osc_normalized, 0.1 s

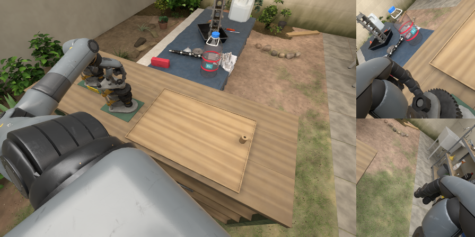R 486 -381 331, 0 0 -100, 100 0 0, 96, tips 17 -13 122, 29 106 123, 6 107 125, -18 107 121. L 349 686 208, 0 -1 -100, -100 3 0, 11, tips 16 -26 123, 25 -63 124, 6 -44 69, -13 -40 61. Base. Head 43 54. Camera 103 49 721, 43 40 -81, 68 -73 0

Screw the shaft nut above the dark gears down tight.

[0.000, 0.000, 0.000, 0.000, 0.000, 0.000, -1.00, 0.000, 0.000, 0.000, 0.000, 0.000, 0.000, 0.000, 0.000, 0.000, 0.000, 0.000, 0.000, 0.006, -0.006, 0.000, -0.002, -0.002, -0.294, 1.00, 0.000, 0.000, 0.000, 0.000, 0.000, 0.000, 0.000, 0.000, 0.000, 0.000, 0.000, 0.000, 0.000, 0.000, 0.000, 0.000, 0.000]
